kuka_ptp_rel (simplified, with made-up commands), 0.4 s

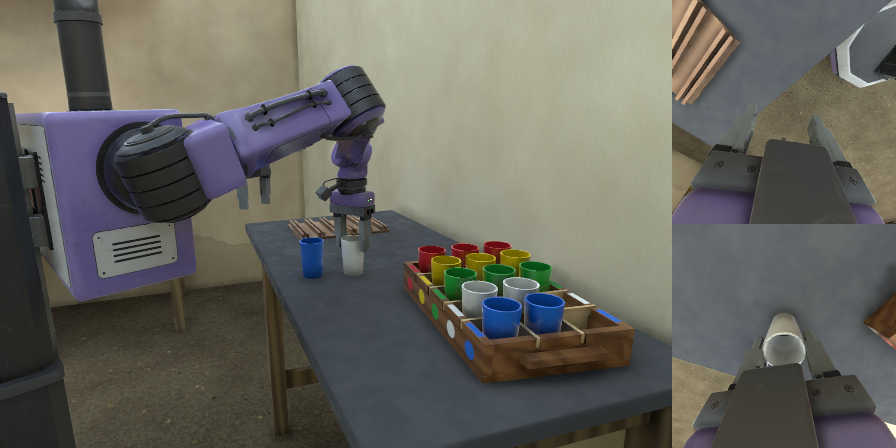R joints 109 8 57 72 -38 -82 61, 562 -24 73, 0 0 -100, 26 -97 0, 54. L joints 68 62 122 99 -51 -130 6, 512 333 129, 0 0 -100, -96 -26 0, 74. Torso joints 693. Base. Camera -138 -830 384, 61 75 -24, 77 -63 -3

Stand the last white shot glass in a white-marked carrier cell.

R: PTP_REL {A1 2.80, A2 3.29, A3 1.46, A4 2.00, A5 1.69, A6 -3.59, A7 0.30}
R: GRIP(48.6)
L: PTP_REL {A1 0.08, A2 0.05, A3 -0.02, A4 0.13, A5 0.10, A6 -0.06, A7 0.13}
